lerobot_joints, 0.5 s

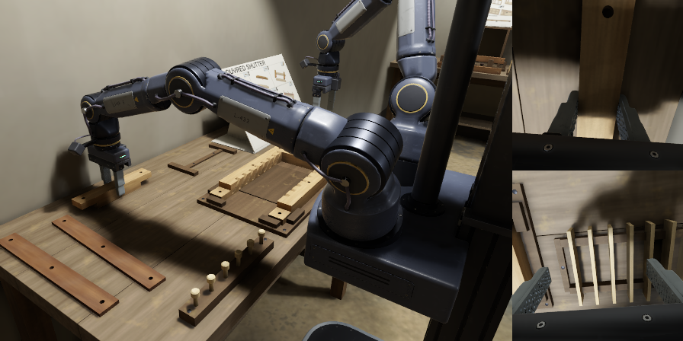R joints 1 15 -26 111 -16 48 -16, 373 -379 965, 0 0 -100, 0 -100 0, 110. L joints 0 77 -16 30 -5 73 87, 688 239 844, -1 0 -100, 100 -2 -1, 40. Torso joints 540. Base. Camera -97 773 1338, 48 -76 -44, -84 -55 2
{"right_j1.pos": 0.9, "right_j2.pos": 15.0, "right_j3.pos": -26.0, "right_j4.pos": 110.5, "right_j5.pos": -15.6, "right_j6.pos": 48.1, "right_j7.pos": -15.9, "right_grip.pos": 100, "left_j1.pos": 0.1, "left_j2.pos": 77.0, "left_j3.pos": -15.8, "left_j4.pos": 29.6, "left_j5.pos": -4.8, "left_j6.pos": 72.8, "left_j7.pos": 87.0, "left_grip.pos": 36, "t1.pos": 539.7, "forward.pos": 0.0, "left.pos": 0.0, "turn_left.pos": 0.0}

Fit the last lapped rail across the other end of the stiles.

{"right_j1.pos": 0.4, "right_j2.pos": 13.8, "right_j3.pos": -27.0, "right_j4.pos": 120.2, "right_j5.pos": -18.2, "right_j6.pos": 39.8, "right_j7.pos": -13.1, "right_grip.pos": 66, "left_j1.pos": -1.2, "left_j2.pos": 73.7, "left_j3.pos": -16.0, "left_j4.pos": 30.9, "left_j5.pos": -4.9, "left_j6.pos": 75.1, "left_j7.pos": 87.1, "left_grip.pos": 24, "t1.pos": 539.7, "forward.pos": 0.0, "left.pos": 0.1, "turn_left.pos": 0.0}
